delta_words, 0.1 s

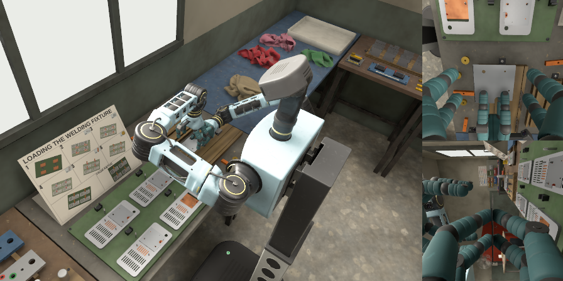R 38 976 975, -58 1 -82, 1 100 0, 0, tips 19 -6 130, 19 5 130, -19 6 130, -19 -6 130. L 17 931 941, 0 100 -1, -82 1 57, 83, tips 19 49 131, 19 -50 131, -19 -49 131, -19 49 131. Base. Camera 1139, 7 70 71, 99 -10 0

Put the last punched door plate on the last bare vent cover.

R left 4 up 1 near 7 tipleft 1 open 1t500513493i500478487m500479487r500520488 L right 4 up 1 away 11 tipaway 1 close 1t500500500i500500500m500500500r500500500 B500500500
